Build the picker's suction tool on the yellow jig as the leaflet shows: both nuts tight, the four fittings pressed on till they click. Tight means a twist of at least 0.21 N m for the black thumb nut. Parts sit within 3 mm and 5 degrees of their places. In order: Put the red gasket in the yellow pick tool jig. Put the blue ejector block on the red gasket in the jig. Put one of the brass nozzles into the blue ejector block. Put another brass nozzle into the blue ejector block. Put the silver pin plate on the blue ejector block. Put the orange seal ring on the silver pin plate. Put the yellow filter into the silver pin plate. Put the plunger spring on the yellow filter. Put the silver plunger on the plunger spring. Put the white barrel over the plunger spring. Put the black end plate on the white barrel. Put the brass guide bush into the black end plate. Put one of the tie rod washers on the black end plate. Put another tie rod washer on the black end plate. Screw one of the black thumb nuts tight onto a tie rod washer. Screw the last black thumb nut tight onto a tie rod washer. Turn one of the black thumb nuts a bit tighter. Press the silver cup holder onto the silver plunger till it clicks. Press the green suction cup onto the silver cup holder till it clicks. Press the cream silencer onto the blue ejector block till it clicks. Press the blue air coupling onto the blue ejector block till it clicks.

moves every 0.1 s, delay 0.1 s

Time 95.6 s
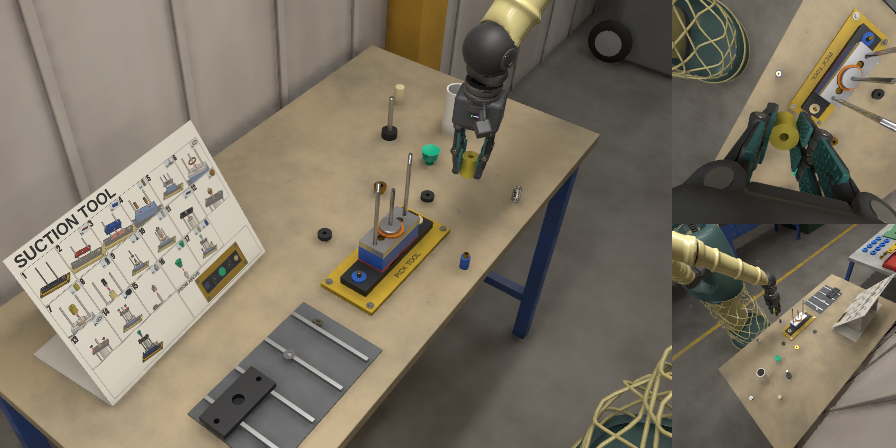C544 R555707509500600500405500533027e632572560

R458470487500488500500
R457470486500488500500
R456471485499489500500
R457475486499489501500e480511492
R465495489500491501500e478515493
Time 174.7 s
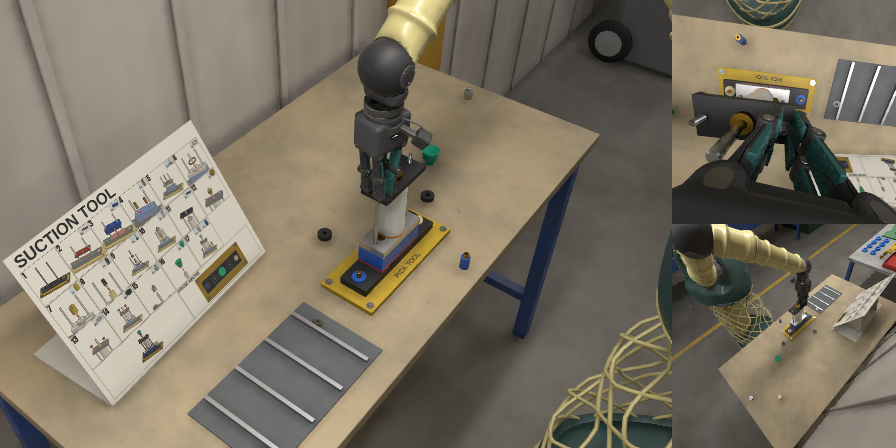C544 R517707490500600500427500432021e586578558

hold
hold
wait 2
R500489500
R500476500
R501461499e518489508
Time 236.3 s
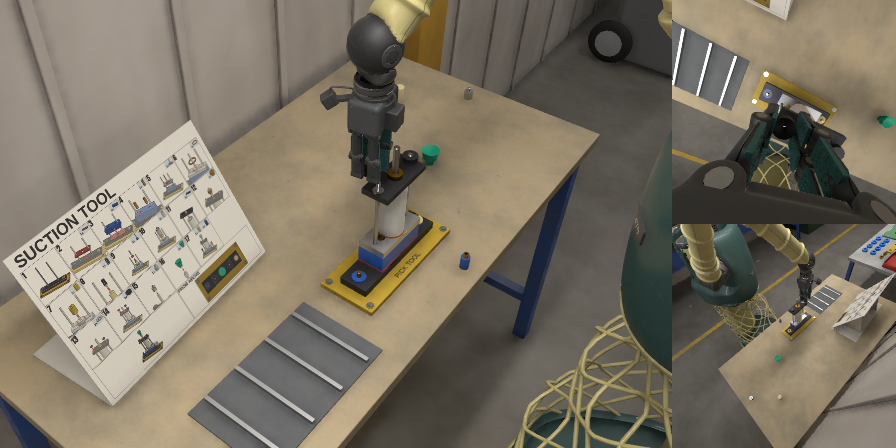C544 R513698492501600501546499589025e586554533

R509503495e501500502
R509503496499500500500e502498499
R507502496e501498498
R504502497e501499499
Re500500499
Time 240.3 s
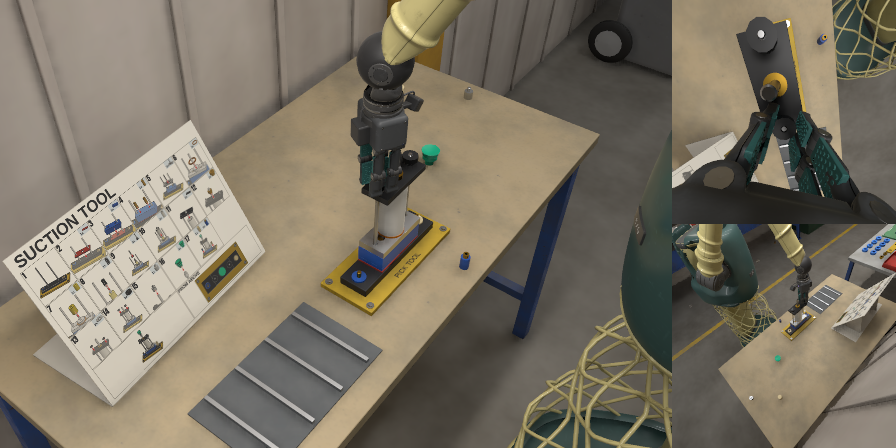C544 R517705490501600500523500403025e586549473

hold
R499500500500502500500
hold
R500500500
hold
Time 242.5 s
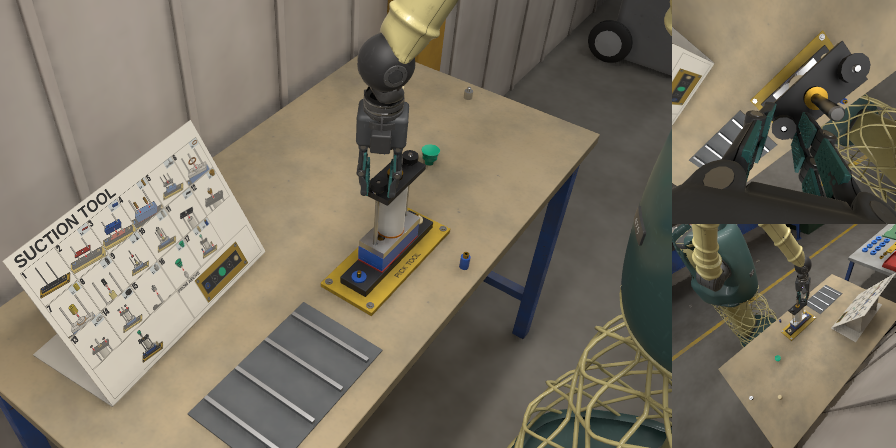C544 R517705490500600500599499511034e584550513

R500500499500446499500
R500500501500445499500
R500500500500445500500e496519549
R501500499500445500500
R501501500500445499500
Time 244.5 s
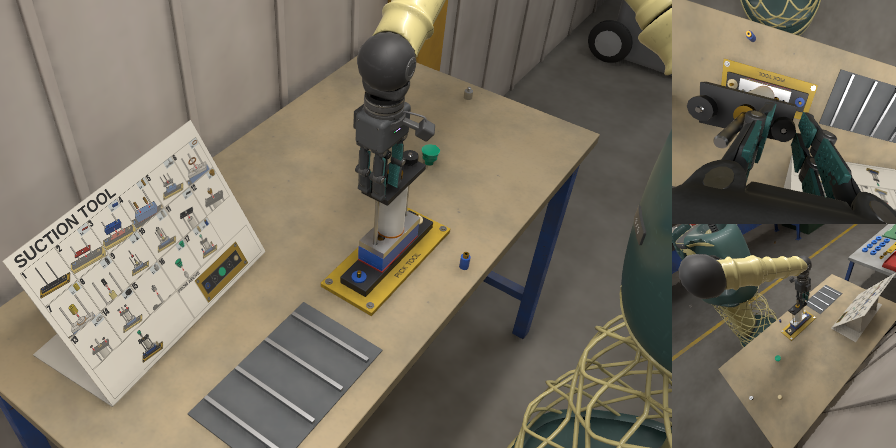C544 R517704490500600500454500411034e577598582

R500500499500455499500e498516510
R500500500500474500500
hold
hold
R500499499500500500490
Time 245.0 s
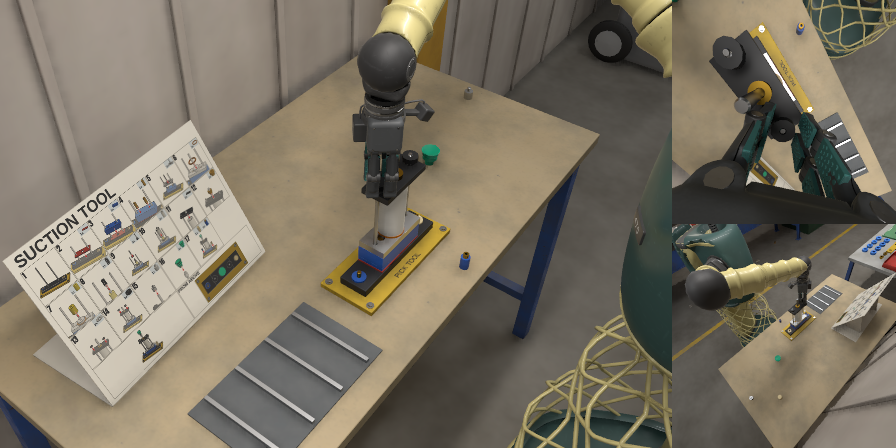C544 R517704490500600500505500400034e577602584

hold
R500500499
hold
R501500498500501500500
R501500498500516499500
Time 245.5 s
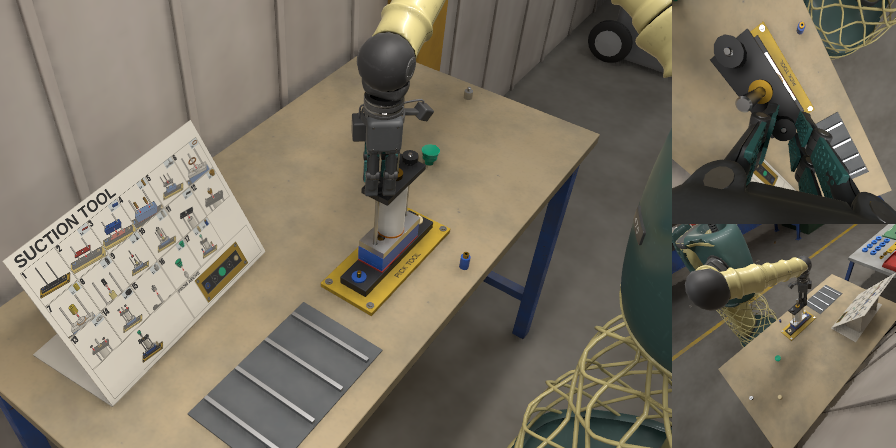C544 R517704490500600500505500400026e577602584

R501500498500537499500
R501500498500549500500e502485492
R502500499500552500500
R502500499500553500500e502483489
R502500499501554500500
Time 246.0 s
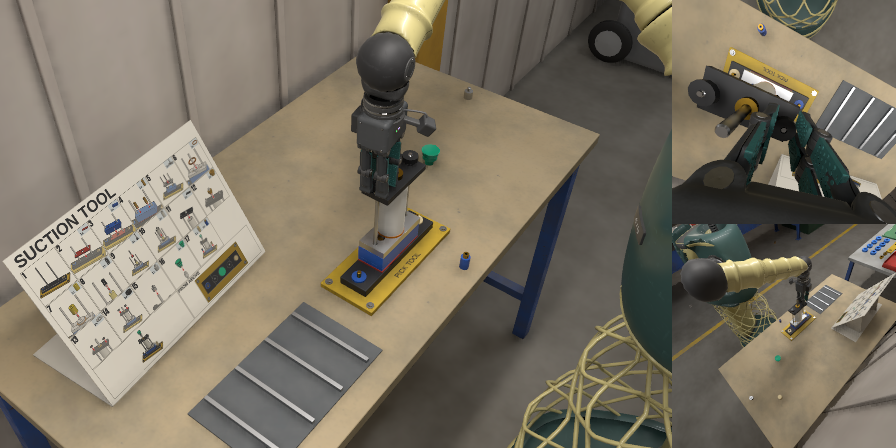C544 R517705490501600500436500423025e578594579

R501499499501555500500e502480485
R501499499500555500500
R502499499500554500500e503478482
R502499499501555500500
R502499499501555499500e503476477
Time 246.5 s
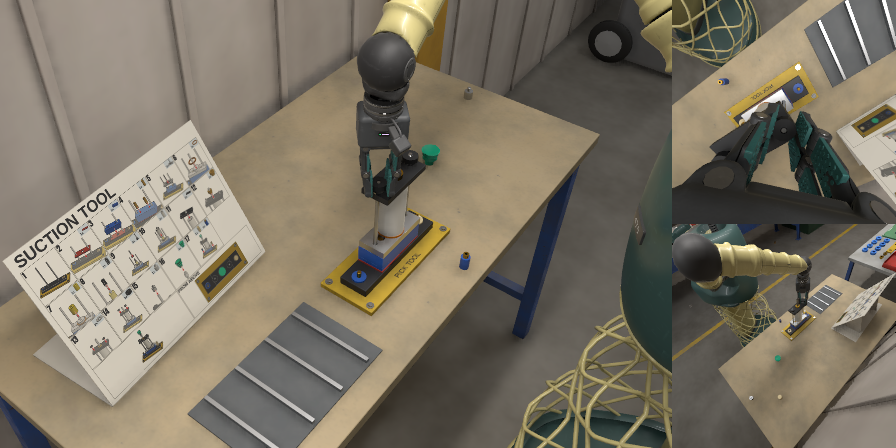C544 R517705490500600500401500515025e579582570

R502499499500555499500
R502499499500555500500e503475473
R502499499501554500500
R502499499501555499500e503473466
R502498499501555499500
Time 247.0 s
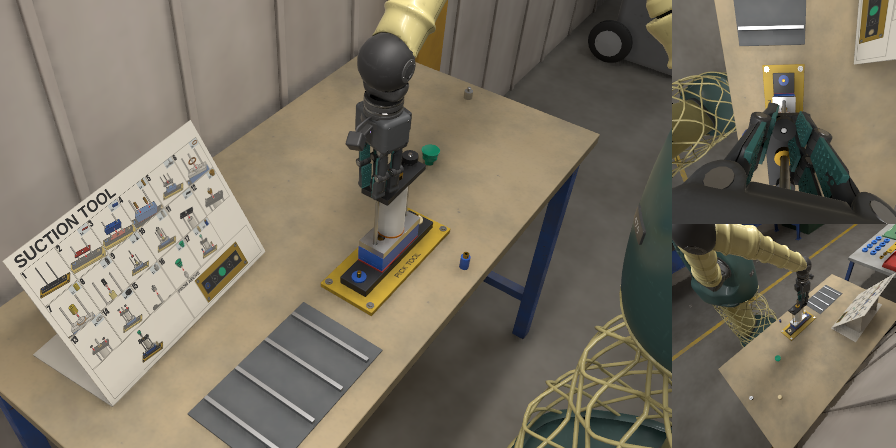C544 R517705490500600500461500592025e581569555

R501498499501555500500e504474461
R501498499501554500500
R501498499500555500500
R501498499500555500500e505478454
R501498499501554500500
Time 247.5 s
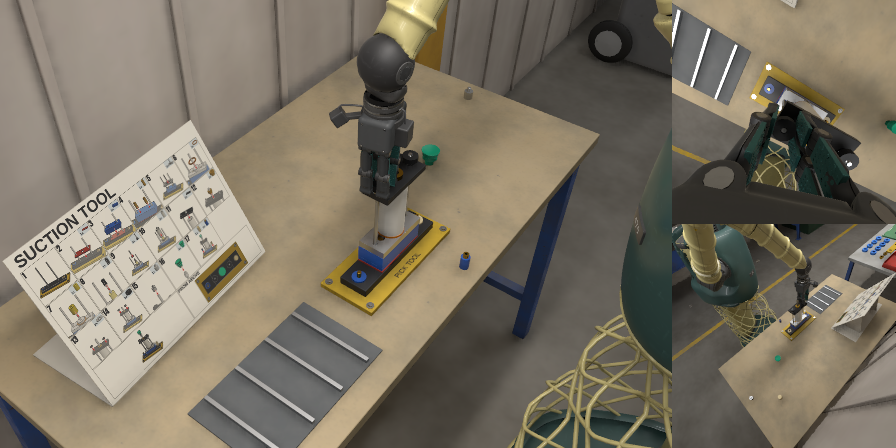C544 R517705490501600499559500581025e583556533

R501498499501555500500e504483452
R501497499501555500500
R501497499501555500500
R500497499501554500500e504490452
R500497499501554500500
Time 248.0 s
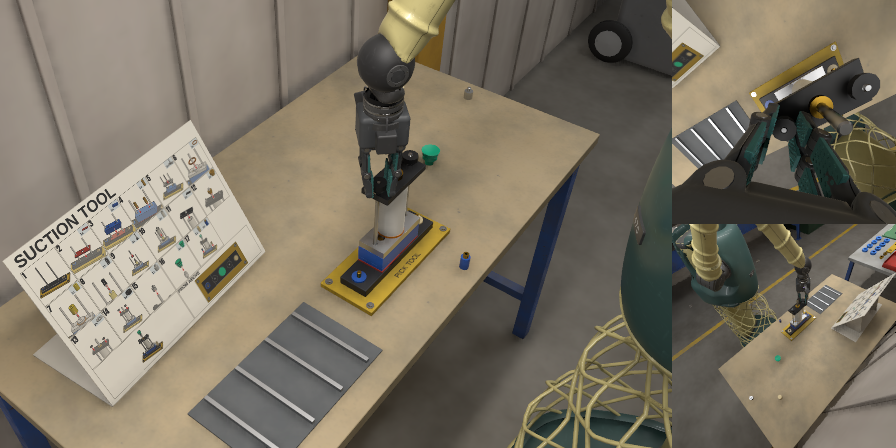C544 R517705490501600500600499491025e584549507

R500497500500554500500
R500497500501554501500e504496454
R500497499501554501500
R500497499501554500500
R500497499501542500500
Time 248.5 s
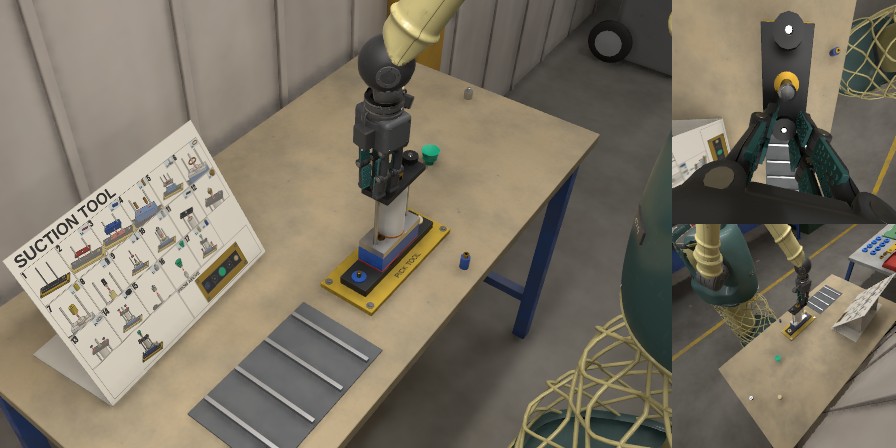C544 R517705490501600499544499410025e585548483

R500497499501520500500e503501482
hold
hold
hold
R500497499500499500508
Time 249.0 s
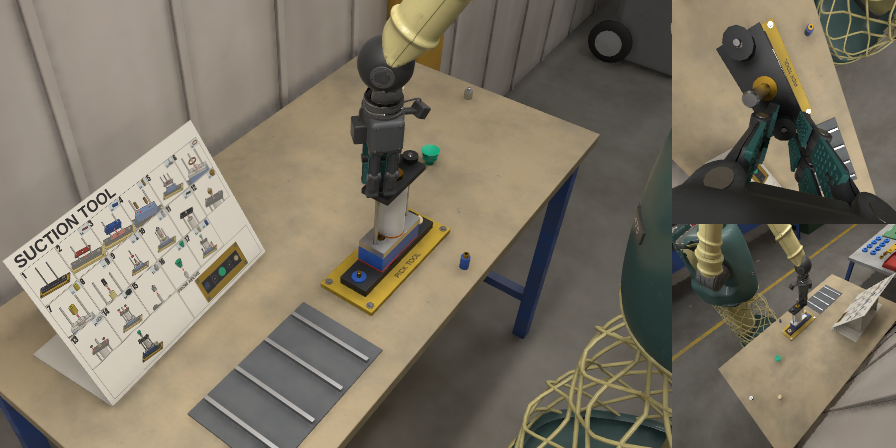C544 R517706490501600500517500401025e585549479

hold
hold
hold
R501501501500488500500
R501500501500465500500
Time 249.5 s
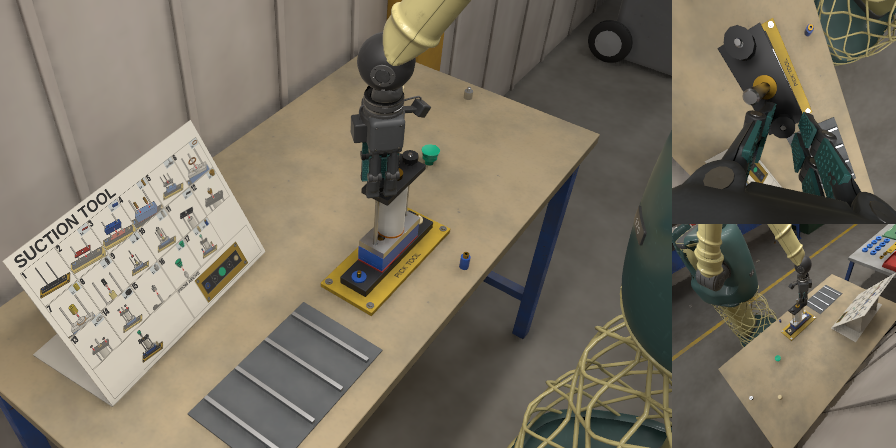C544 R517705489501600500520500402033e586548481

R501500500500450500500e499497540
R500500500500445500500
R500500500500445500500e498501545
R500499499500445500500e498503547
R500500500500445499500e498506548
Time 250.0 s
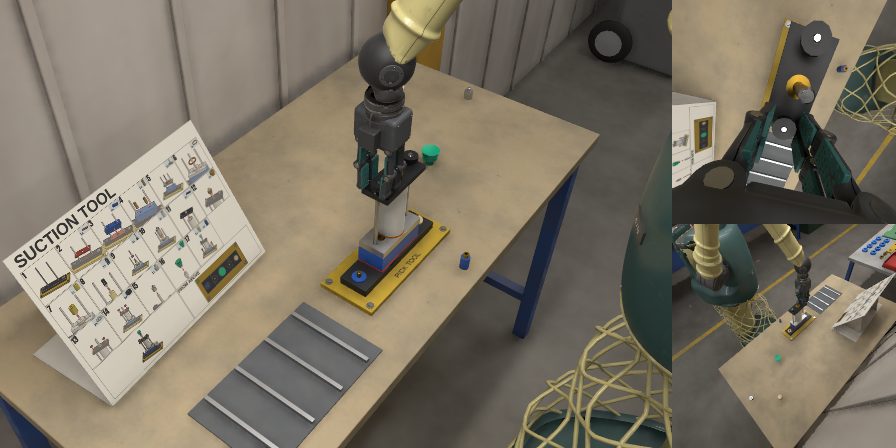C544 R517705490500600500591500460033e585548504

R500500500500446499500e497509547
R500500500500446500500
R500500499500445500500e497512548
R501500499500445500500
R500500500500446500500e496519549
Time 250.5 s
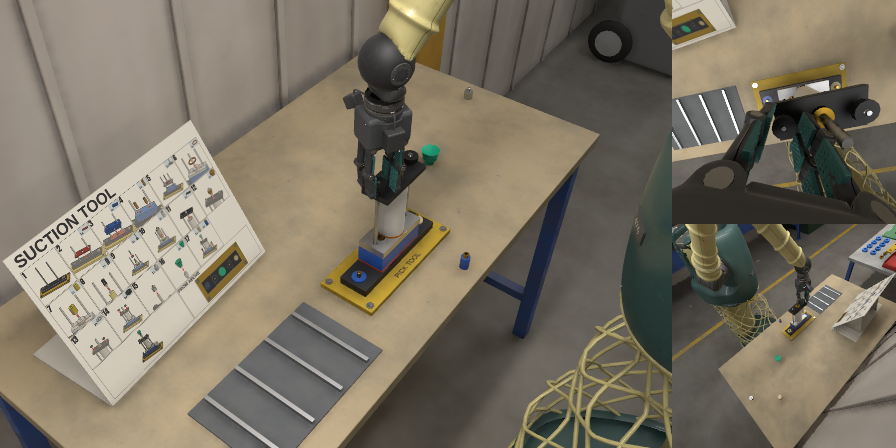C544 R517704490500600500581500559033e584554529

R501500500500446499500
R500500500500446499500e496524546
R500500499500445500500
R501500499500445500500e496527541
R501499499500445500500
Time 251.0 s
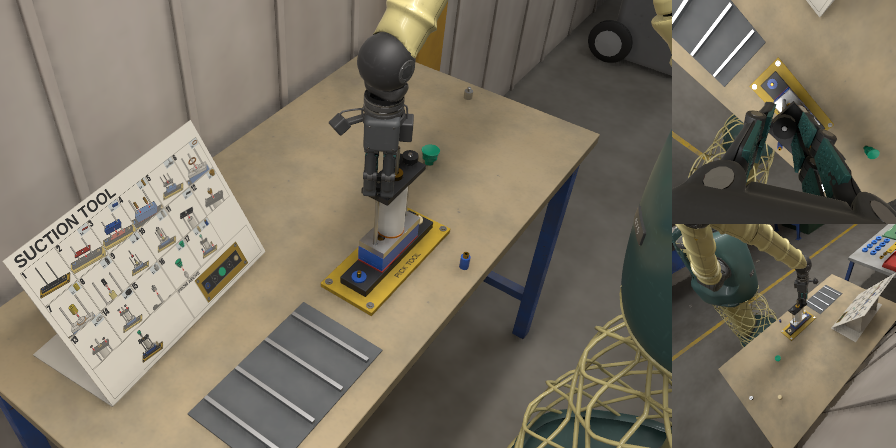C544 R517704490500600500489500599033e581567554

R500500500500445499500
R500500499500445499500e495528531
R500500499499446500500
R500500500499446500500e497526526
R501500500500445500500
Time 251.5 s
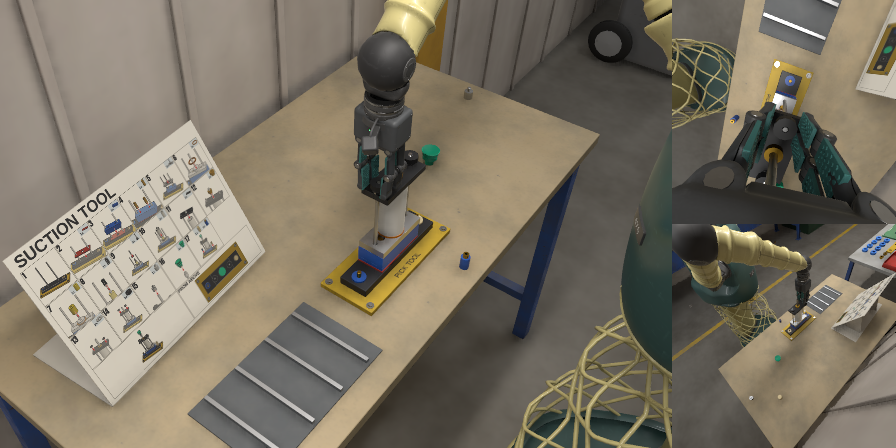C544 R517704490500600500409500541033e580582570

R501500499500445500500e496524519
R500500499500446499500
R500500500500447500500e497522516
R500500499500448500500
R500500499500448500500e498519513
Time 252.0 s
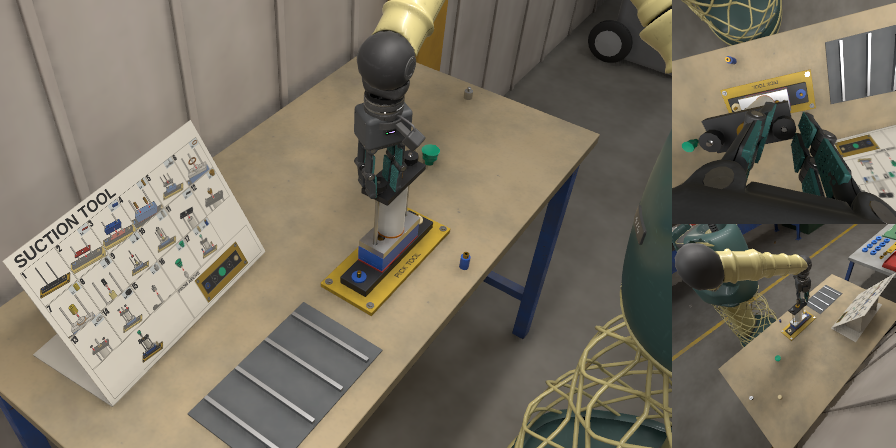C544 R517704490500600500418500443033e578593579

R500500499499447499500
R501500500499448499500e498518511
R500500500500448500500
R500500499500453500500e498515508
R500500499500471500500
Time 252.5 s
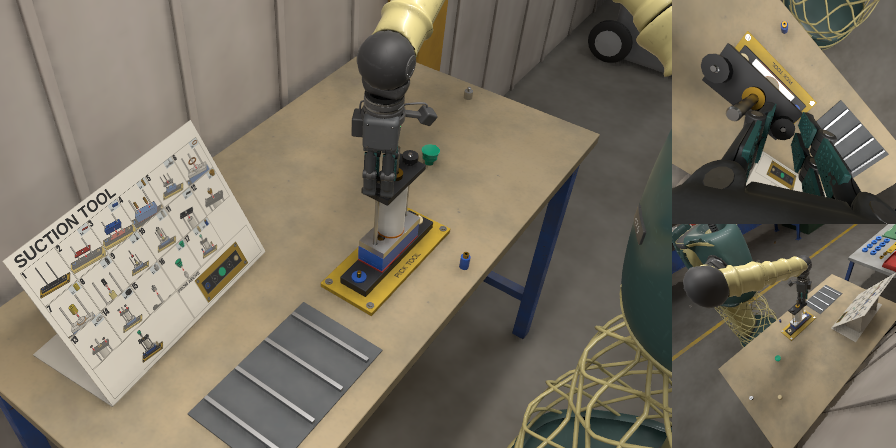C544 R517704490501600500501500400033e577602584

hold
hold
hold
R500500499500500500490
hold
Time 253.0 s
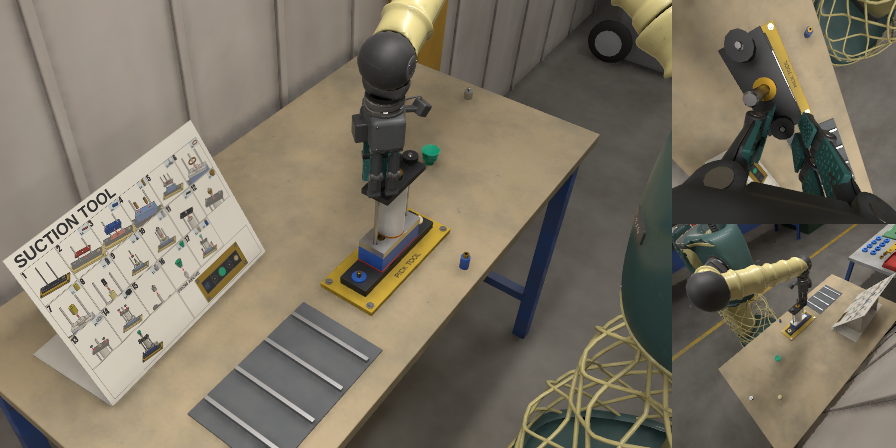C544 R517704490500600500518500402033e577603585

hold
hold
R502499498500505500500
R502499498500525500500
R502499498500544500500e502488494
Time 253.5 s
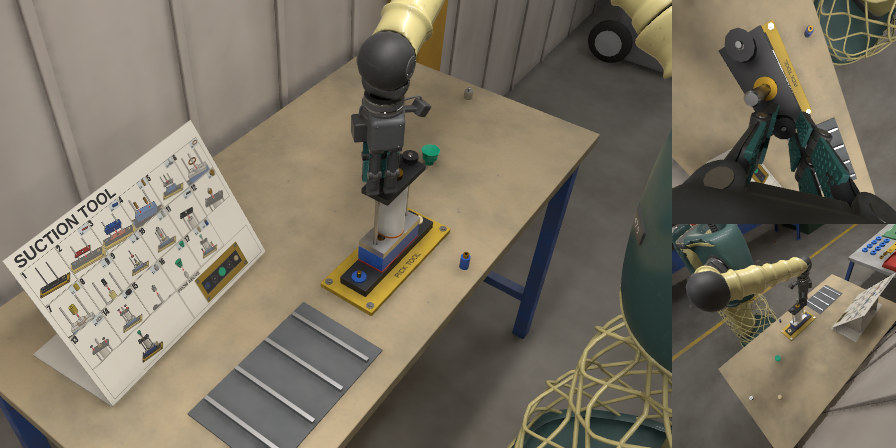C544 R517704490500600500510500401026e577601584

R502499498500552500500
R501499498500552500500e502484491
R501499499500553500500
R501499499500553500500e503482489
R502499499500554500500
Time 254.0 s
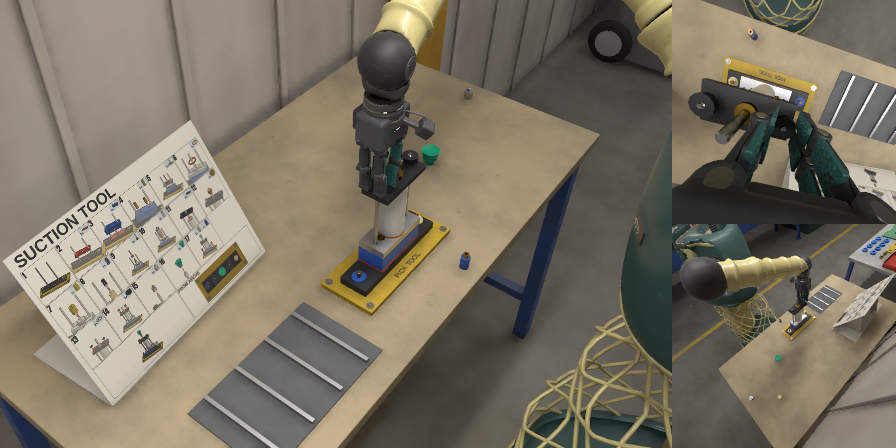C544 R517704490500600500424500435026e578593579

R502499499500554500500e503479485
R502499499500554499500
R501499499500555499500e502477481
R502499499501556500500e503476479
R502499499501556500500
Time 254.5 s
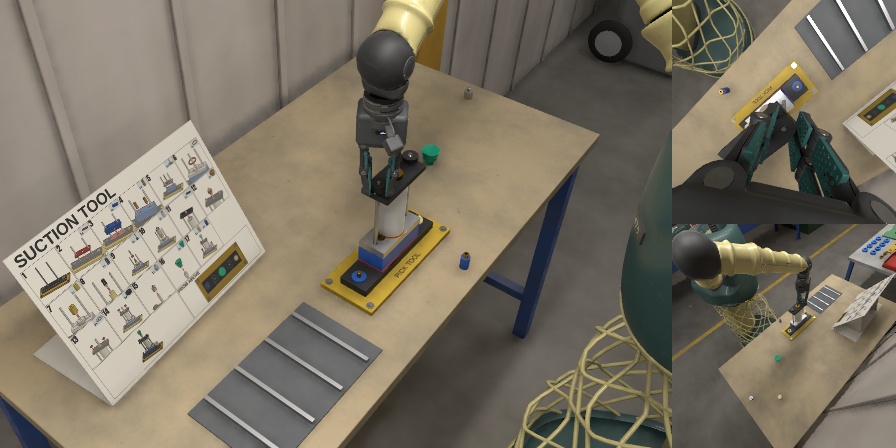C544 R517704490500600500404501530026e580581569

R502499499500556500500e504474474
R502499499500556500500
R501498499500556499500e504473467
R501498499501556499500e504474465
R501498499501556500500
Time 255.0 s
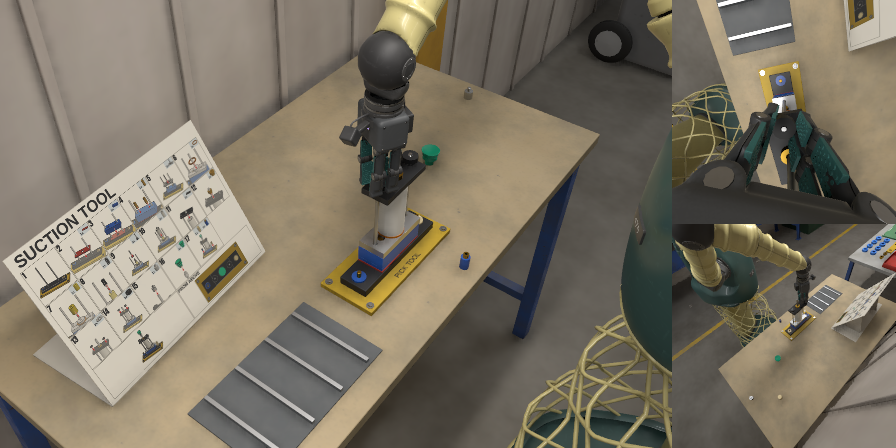C544 R517704490501600499478501598026e582567553

R501498499501556500500e504472458
R501498499500556500500
R501498499500556500500
R501498499501556500500e505479452
R501498499501555500500
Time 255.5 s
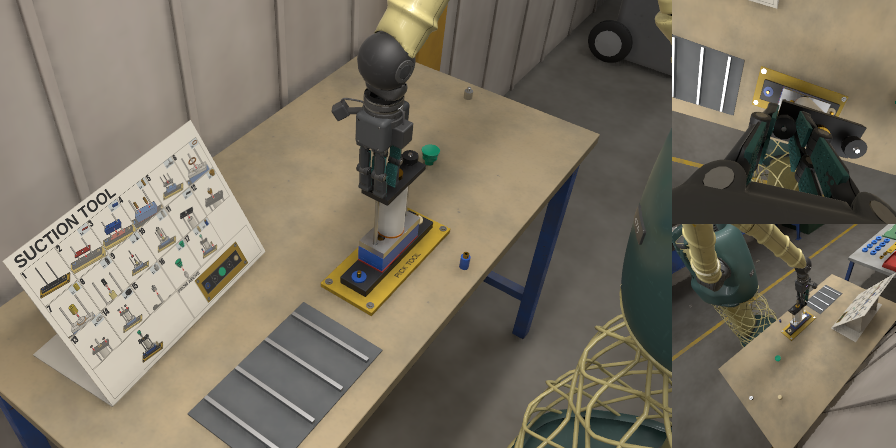C544 R517704490501600499574500567026e584554530

R501498499500555500500
R500497499500555500500e504487451
R500497499501555500500e504489452
R500497499501556500500
R500497499501555500500
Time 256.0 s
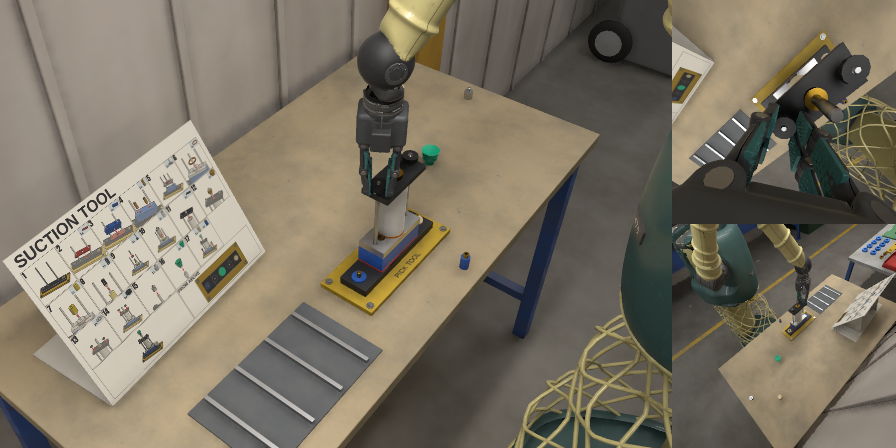C544 R517705490501600499595499469026e585548504

R500497499501555500500e504496452
R500497499501554501500
R500497500500554501500
R500497499500538500500e503501468
R500498499501516500500
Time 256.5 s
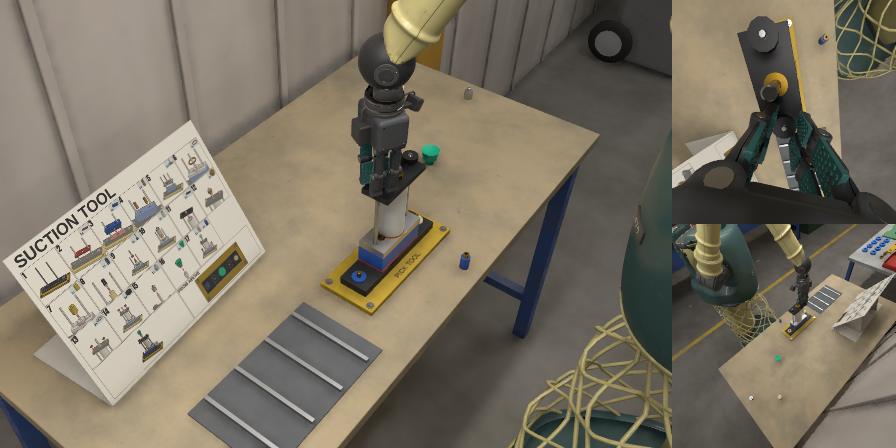C544 R517705490500600499524499403026e586548482

hold
hold
R500498499500499500507
hold
hold
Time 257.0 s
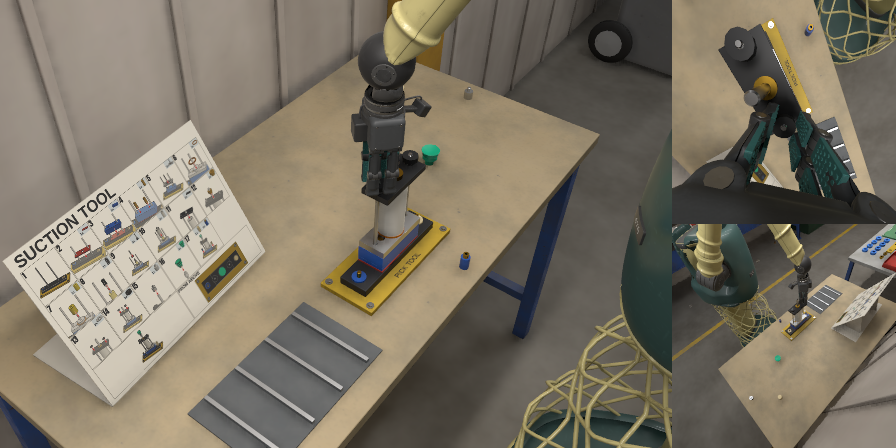C544 R517704489500600500517500402033e586548480

hold
R500501500500493500500
R501500500500472499500e499498525
R501500501500453499500
R500500501500447500500e498499545
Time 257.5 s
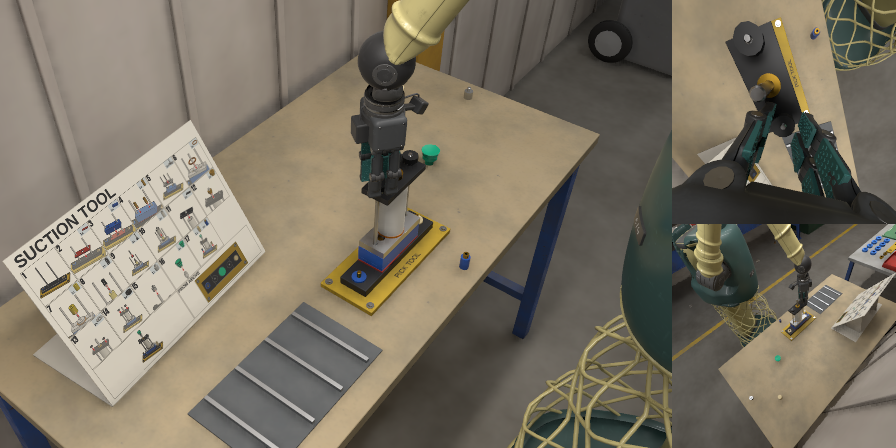C544 R517704489501600500545500410033e586547489

R500500500500445500500
R500500499500444500500
R501500499500445500500e498506548
R501500500500445500500
R500500501500446499500e497511549
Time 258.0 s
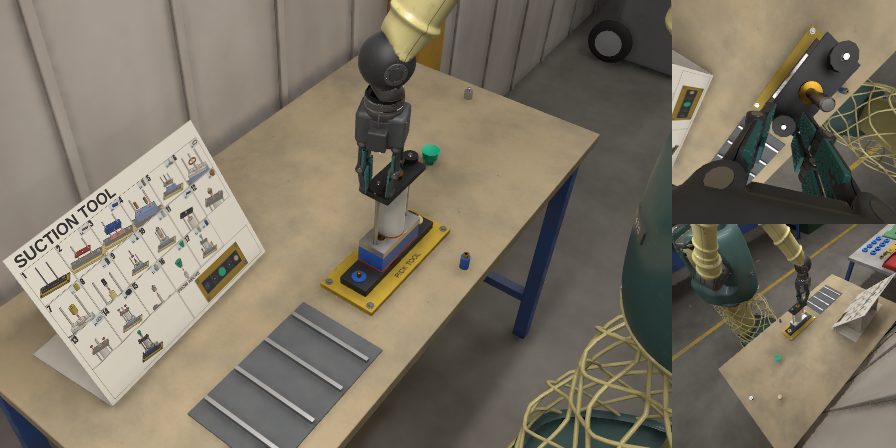C544 R517704489500600500600500494033e585549514

R500500499500445499500
R500501499500445500500e496517549
R501501500500446500500
R501500500500445499500
R500500499500445499500e495525547
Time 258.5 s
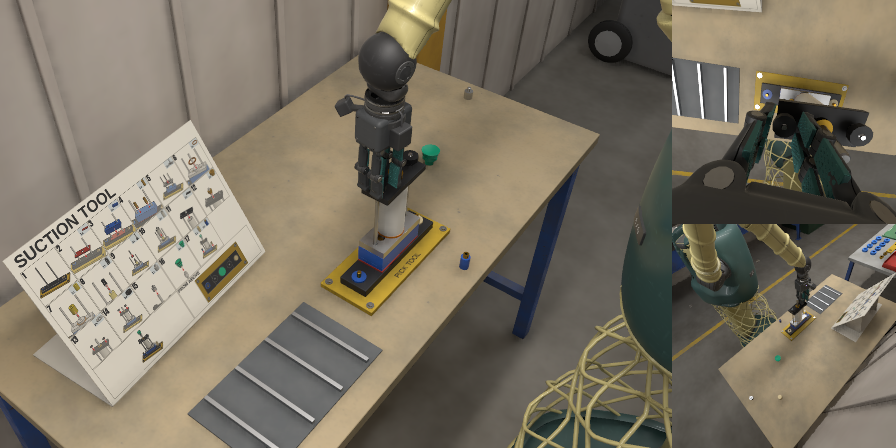C544 R517704490500600500555499583033e583559540

R500500499499445500500
R500501500499445500500e496528542
R501500500500446500500
R500500499500446500500e495527533
R500500499500445499500
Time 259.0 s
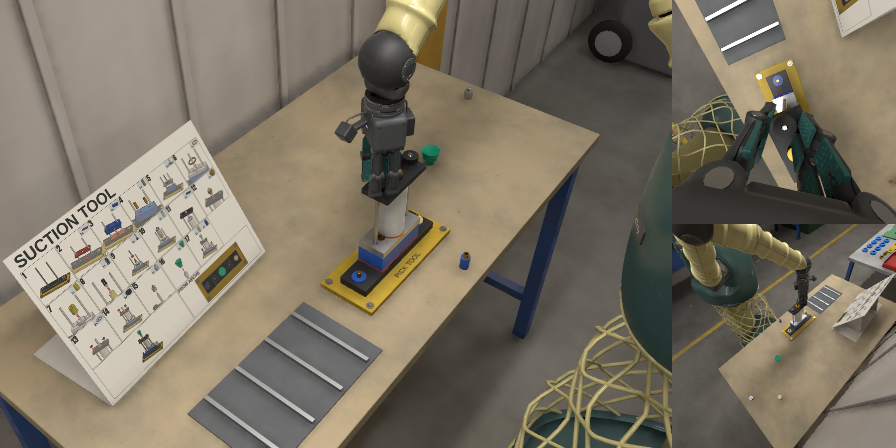C544 R517704490500600500455500590033e581574562

R500501500500445499500e495527527
R500501499499445500500
R501500499499445500500e497526523
R501500499500446500500
R500501499500446500500e496523517
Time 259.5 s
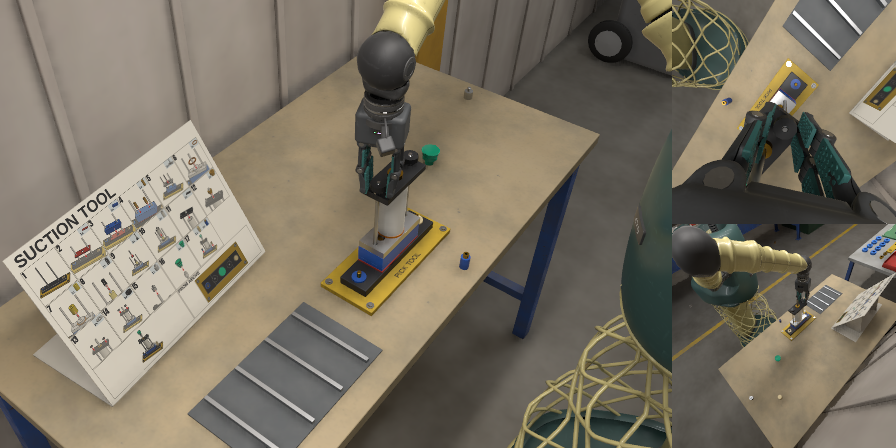C544 R517704490501600500400501506033e579587574

R500500499500448500500
R500500500499448500500e498520514
R501500500499447500500
R501500500500447500500e498519512
R500500499500448500500
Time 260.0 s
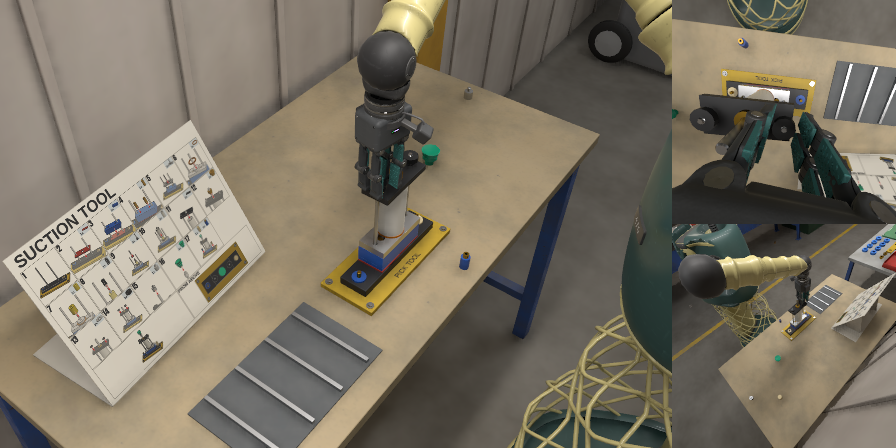C544 R517704490501600500441500419033e577598582

R500501499500448499500e497518510
R500500499500449500500
R500500500499466500500
R500500500500487500500
hold
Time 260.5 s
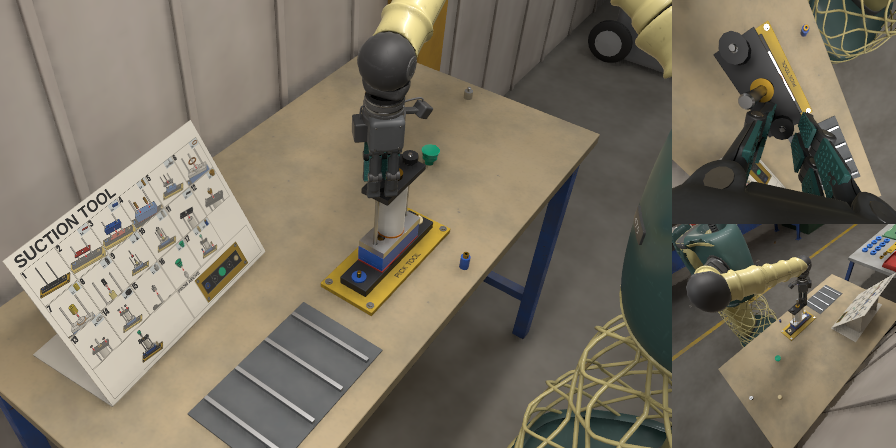C544 R517704490501600500517500401033e577604585

hold
R500500499500501500491
hold
hold
R502499498
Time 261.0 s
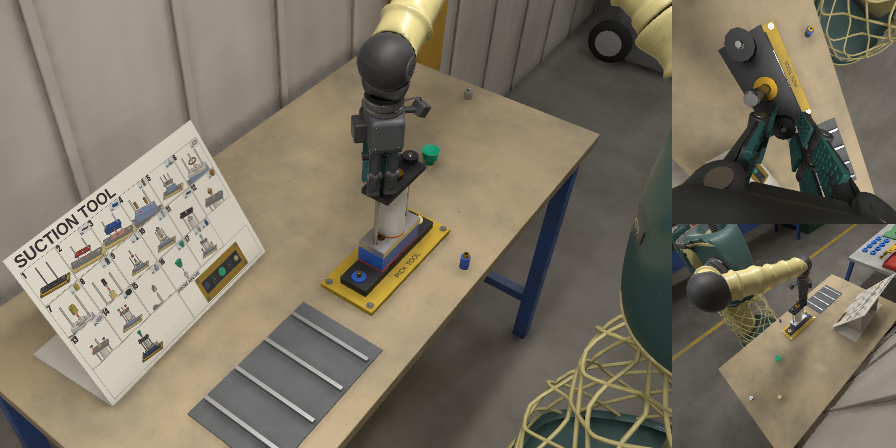C544 R517704490500600501517500402026e576604585

R502499498499501499500
R502499498499517499500e501498499
R502499498500538500500e501491495
R502499498501550500500
R502499498500552500500e502484491
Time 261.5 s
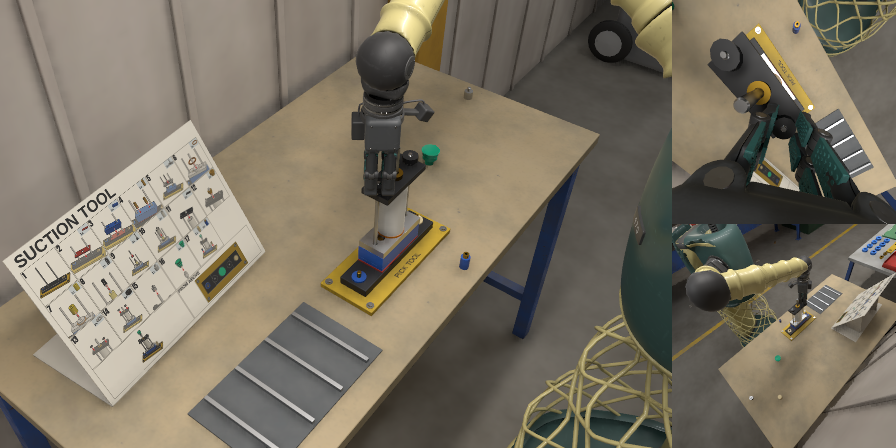C544 R517704490500600500481500402026e577600583

R502499498500552500500
R502499498500552500500e502484489
R502499498500553499500
R502499498500554499500e502481487
R502499499501554500500
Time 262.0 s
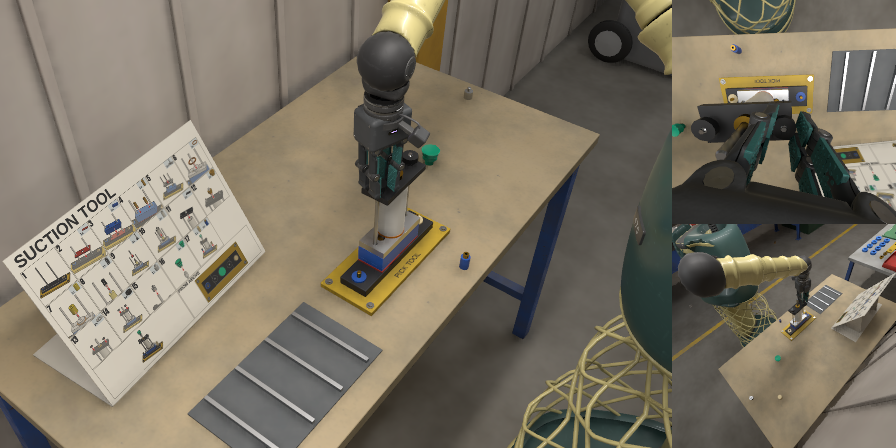C544 R517704490501600500408500461026e578591577

R502499499501555500500e503478483
R502499499500555499500
R502499499500555500500e503477480
R502499499501555500500
R502499499500555499500e504474474
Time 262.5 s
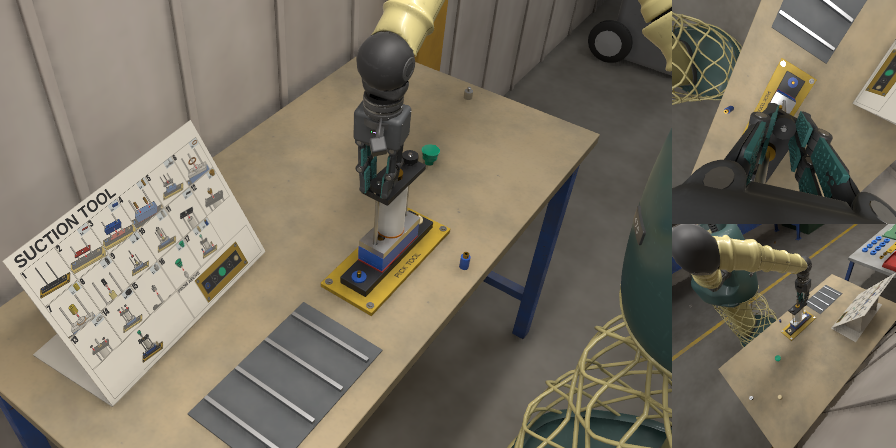C544 R517704490500600500419500559026e580578566

R502499499500554499500e504475472
R502498499501554500500e504474468
R502498499501555500500
R501498499501555500500e504473462
R501498499500555500500
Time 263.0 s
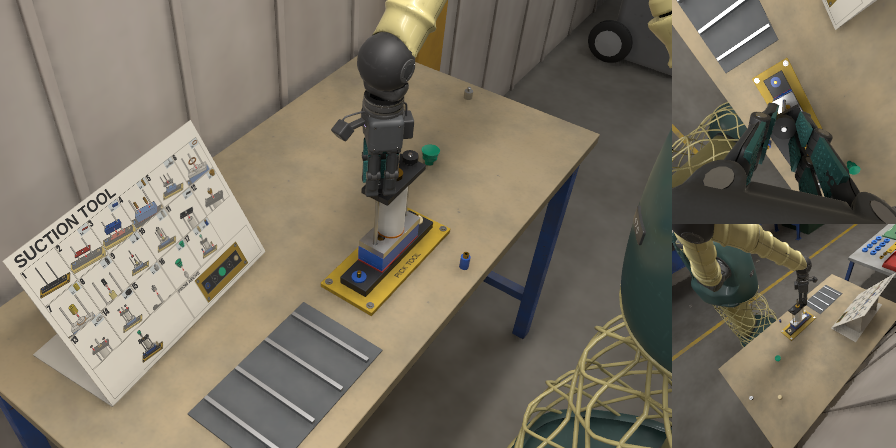C544 R517705490500600500508500600026e582564549

R501498499500555500500
R501498499501555499500e505477454
R501498499501555499500
R501498499501555500500e505481453
R501498499501555501500
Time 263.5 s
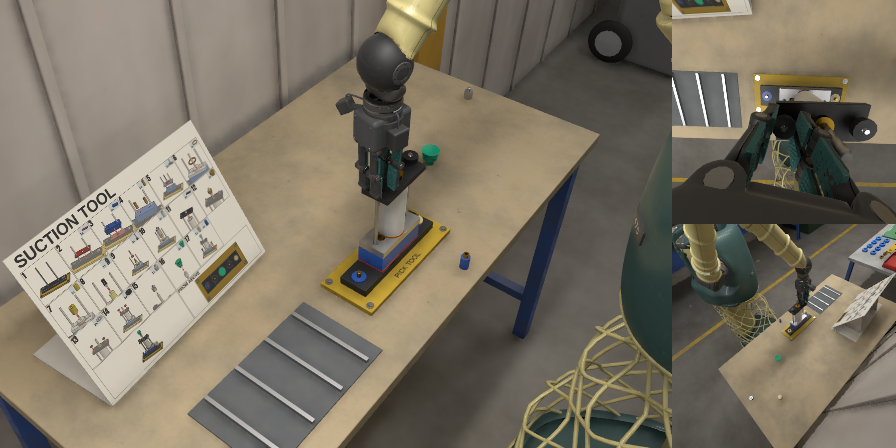C544 R517705490501600500590499544026e584553525

R501498499501555500500
R501497499500554500500e504489453
R501497499501554500500e504491455
R501497500501554500500
R501497499501555500500
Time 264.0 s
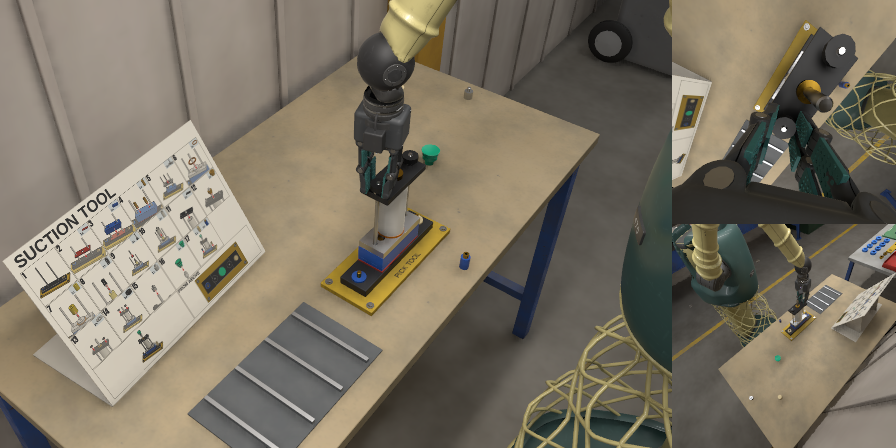C544 R517705490501600499585499447026e585548500

R500497499501555501500e504498453
R500497499501543501500
R500497499500520500500
R500497499500505500500
hold
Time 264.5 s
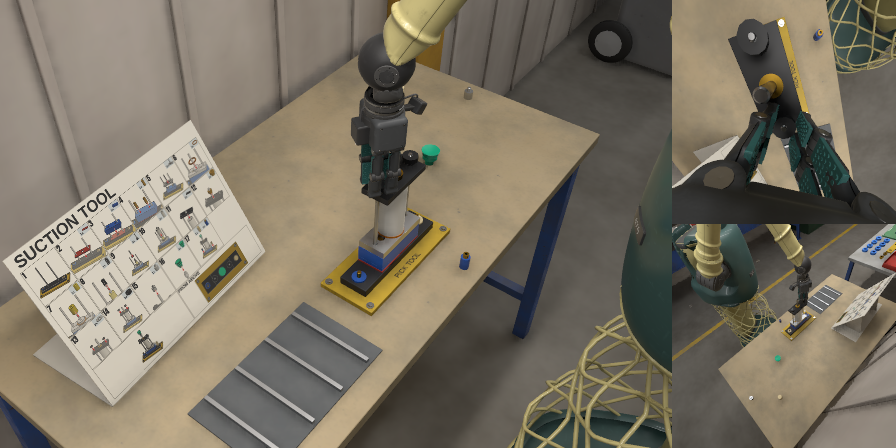C544 R517705490501600500530499405026e586548486

hold
hold
R500500499
hold
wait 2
R500500499500500500507
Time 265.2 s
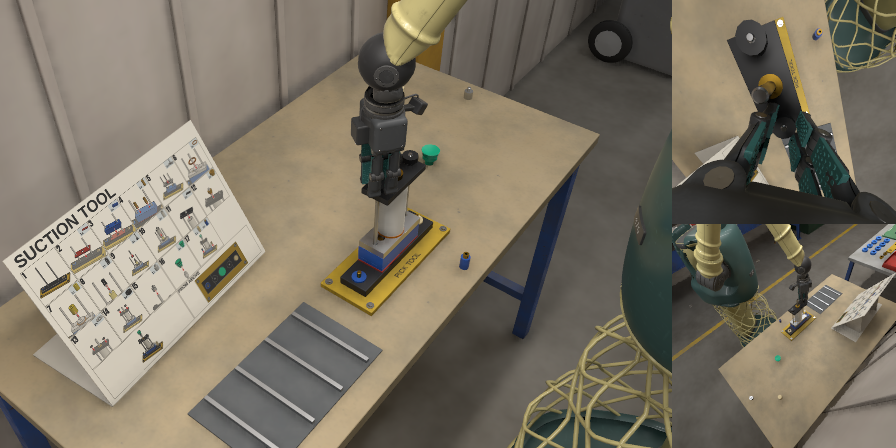C544 R517705490501600500530500405026e585548486

hold
hold
hold
R501499501500498500500
R501499500500481500500
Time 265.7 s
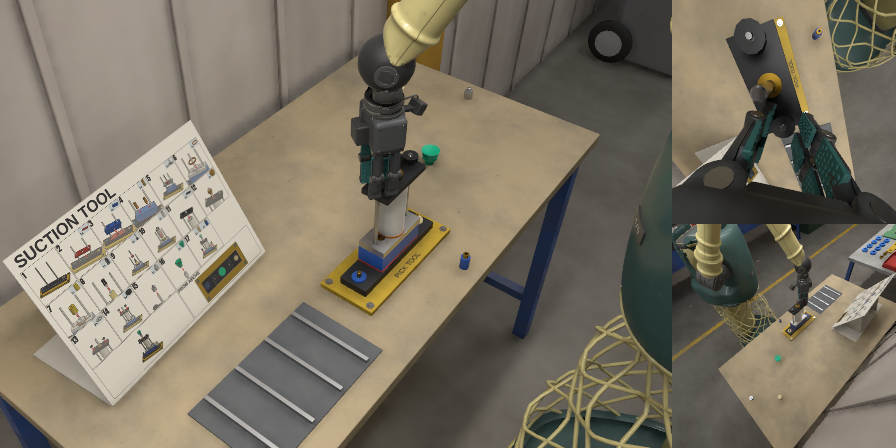C544 R517705490501600500530500405033e586548486

R500498500500459500500e500499534
R500499500500448499500
R500500501500445499500e498503547
R500500499500444500500
R500500499500445500500e497507549
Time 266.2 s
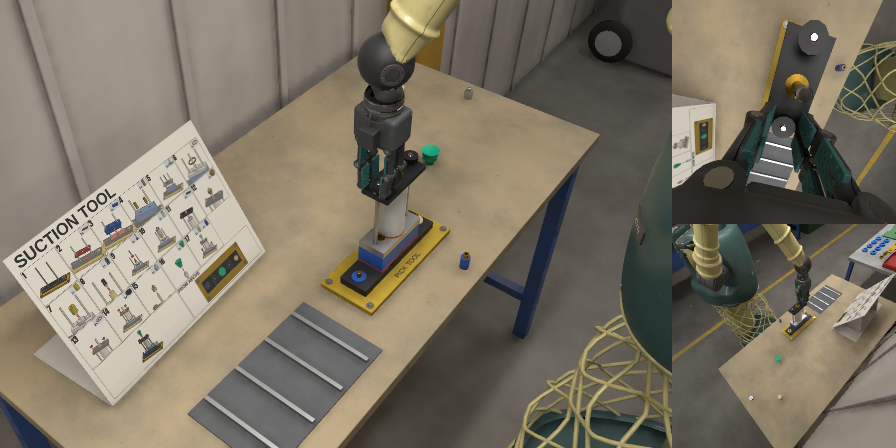C544 R517704490501600500591499458033e585549508

R501500500500446500500
R500500500500445500500
R500500500500445499500e496517549
R500500499500446499500
R501501500499446500500e496522549
